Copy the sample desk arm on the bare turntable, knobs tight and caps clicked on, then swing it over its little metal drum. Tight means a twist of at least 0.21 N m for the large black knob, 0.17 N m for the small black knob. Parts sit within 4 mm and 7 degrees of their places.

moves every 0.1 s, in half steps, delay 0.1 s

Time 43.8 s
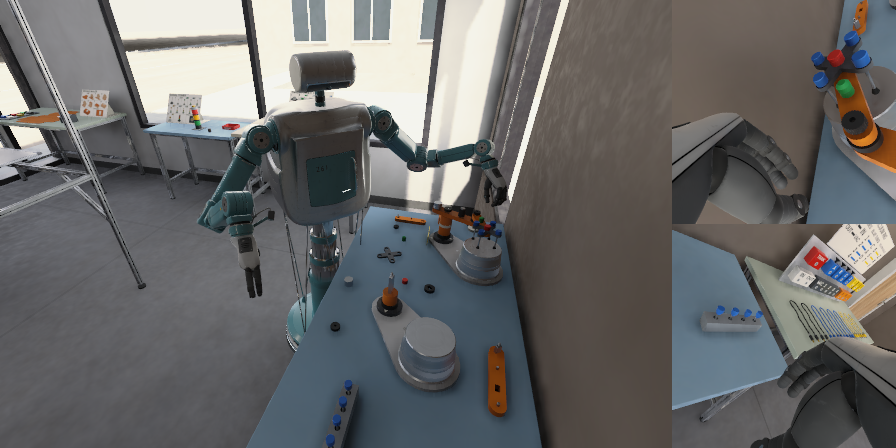C532 R442652417500600500525500403059t515510624i521584625m504584626e394640488 L655663545500600501457500590016t516470624i521439626m504439626e590637602

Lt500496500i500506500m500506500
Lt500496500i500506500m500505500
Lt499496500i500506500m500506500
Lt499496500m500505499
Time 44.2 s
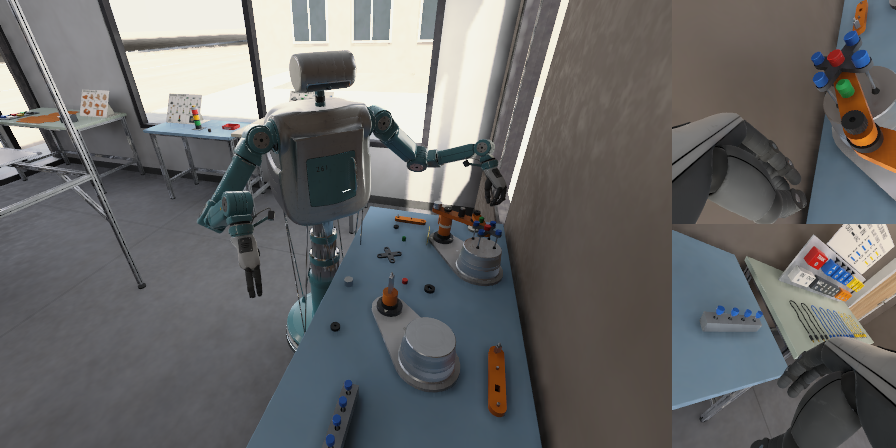C532 R442652417500600500525500403059t515510624i521584625m504584626e394640488 L655663545500600501457500590004t516465624i521446626m505445626e590637602

L501504503t499500500i500497500m500496500
L501520516500494500500t500507500i500486501m500488500
L502544532498486499500t500513500i500483500m500486500
L502566550498478499500t500517500i500482500m500485500
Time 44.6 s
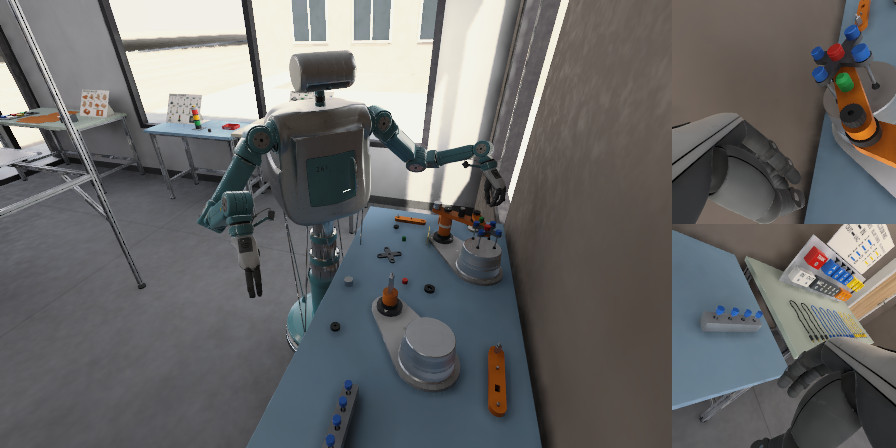C532 R442652417500600500525500403059t515510624i521584625m504584626e394640488 L656666547500600500454500589011t515466624i521441626m504440625e589638603

L503580562498472499500t500518500i500482499m500484500
L503588566498470499500t500518500i500481499m500482500
L505590567499472497500t500517500i500483499m500481500
L505590567499472497500
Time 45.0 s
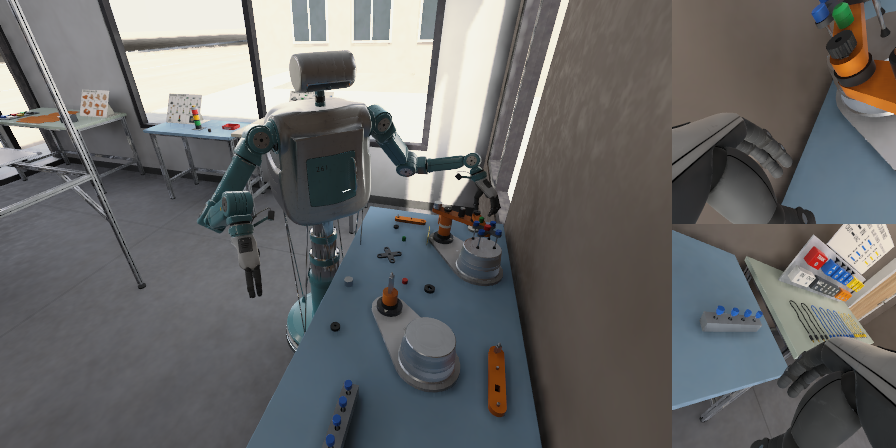C532 R442652417500600500525500403059t515510624i521584625m504584626e394640488 L656681558500600499440501580048t515485625i521421626m504423625e579644606

L504588564499472497500
L502576550499478497500i500498500
L502560532499486497500
L501536516
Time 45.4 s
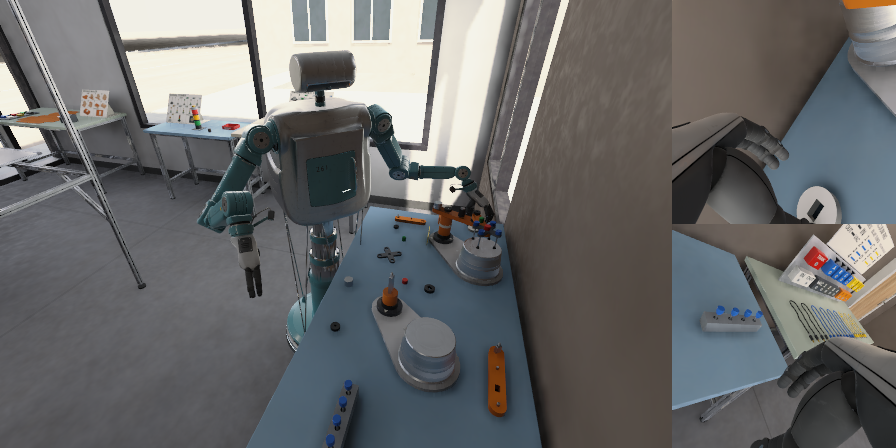C532 R442652417500600500525500403059t515510624i521584625m504584626e394640488 L657698571502600498426503567071t515496625i521410625m504410625e571649607

L500514504500498500500
hold
hold
L500510500t500498500i500503500m500502500
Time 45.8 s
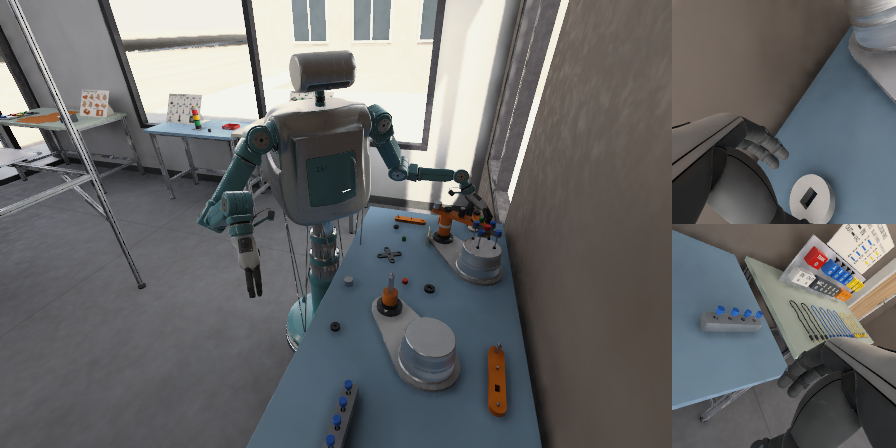C532 R442652417500600500525500403059t515510624i521584625m504584626e394640488 L657703573502600497424504565071t515497624i521410625m504410625e570649606

L500524500t500495500i500506500m500505500
L498532499501498498500
L498534499t500496500i500506500m500505500
L498528499t500496500i500506500m500505500
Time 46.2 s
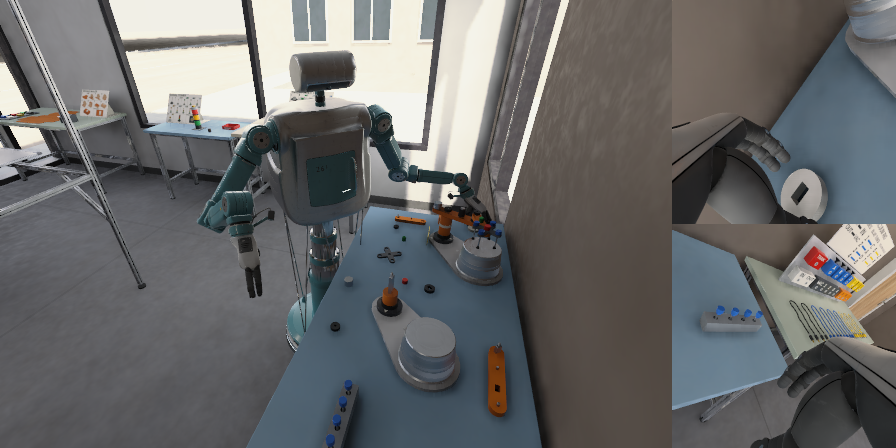C532 R442652417500600500525500403059t515510624i521584625m504584626e394640488 L657708573503600498423504564063t515492624i521415625m504415625e570650605

L500520500t500496500i500505500m500505500
Lt500496500i500505500m500505500
Lt500496500i500505500m500505500
Lt500495500i500505500m500505500
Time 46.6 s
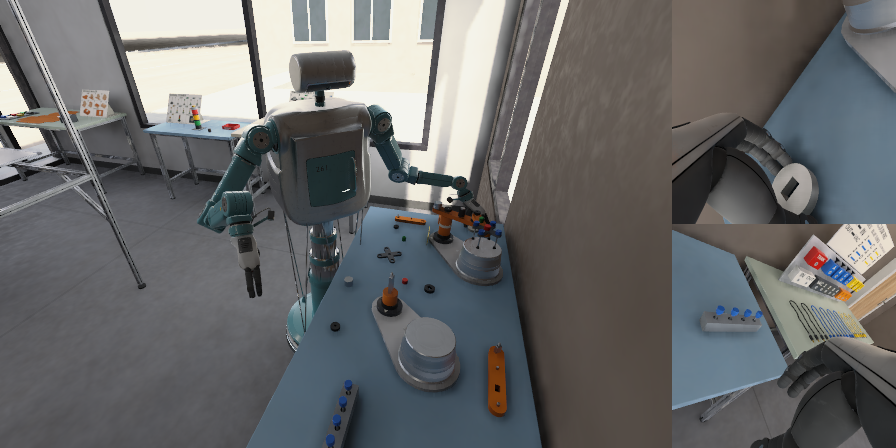C532 R442652417500600500525500403059t515510624i521584625m504584626e394640488 L657711573503600498423504564055t515490624i521421625m504420625e570650604

Li500505500m500505500
L500502500500500500500t500495500i500505500m500505500
Lt500499500i500499500m500505500
Lt500496500i500501500m500501500
Lt501492499i500504499m500501499
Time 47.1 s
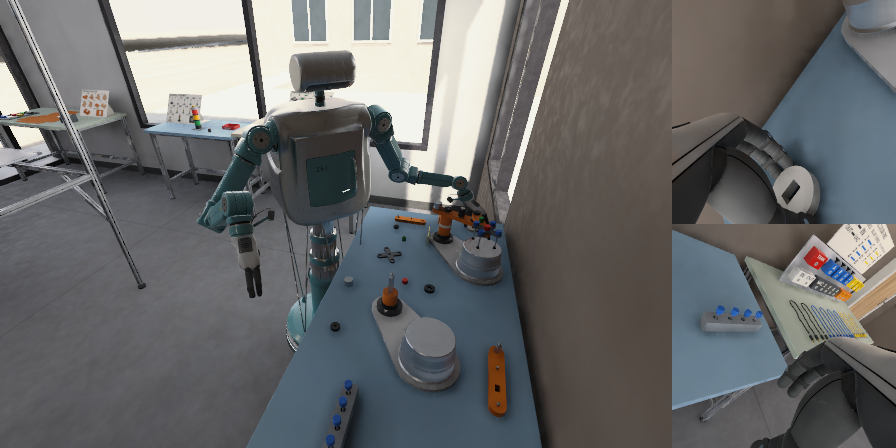C532 R442652417500600500525500403059t515510624i521584625m504584626e394640488 L657711573503600498423503564048t515489624i521425625m504426626e570650604

Lt501487499i500507499m500502499
L500496500t501488499
L500488500t500488499i499507499m500505499
L502482501
L500482500
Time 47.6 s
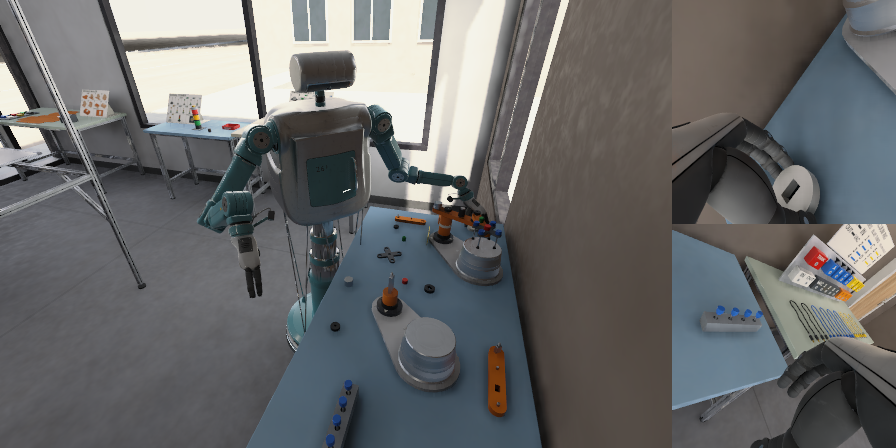C532 R442652417500600500525500403059t515510624i521584625m504584626e394640488 L657711573503600498423504564046t515487624i521426625m504425625e570650604

L500482500
L500484500
L500488500
hold
